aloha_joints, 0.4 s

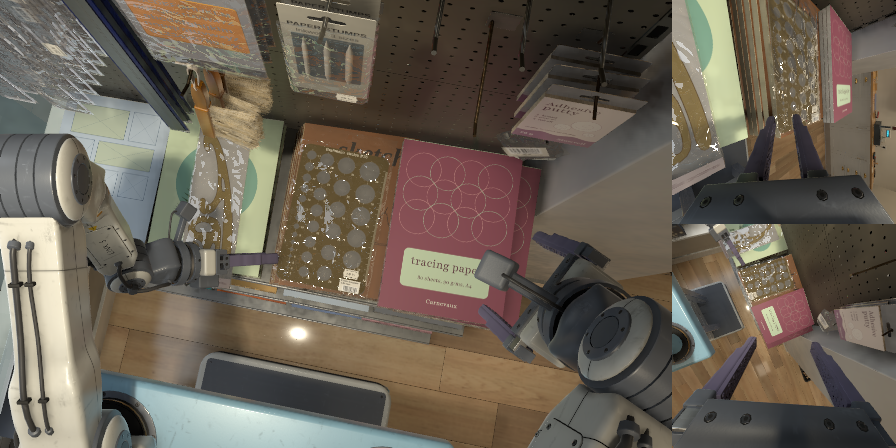R joints 23 -15 102 12 80 91, 568 -251 575, 27 11 -96, 89 -42 20, 80. L joints 11 59 140 112 55 55, 576 58 128, 25 -72 -65, 2 -67 75, 25. Torso joints 908. Camera 487 -83 1212, 15 3 -99, 19 -98 0
[0.200, 1.028, 2.446, 1.963, 0.955, 0.956, 0.31, 0.395, -0.256, 1.787, 0.209, 1.400, 1.581, 1.00, 0.908]

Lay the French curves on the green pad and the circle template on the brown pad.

[0.389, 0.887, 2.485, 1.718, 0.877, 1.059, 0.72, 0.394, -0.257, 1.787, 0.209, 1.400, 1.582, 1.00, 0.908]
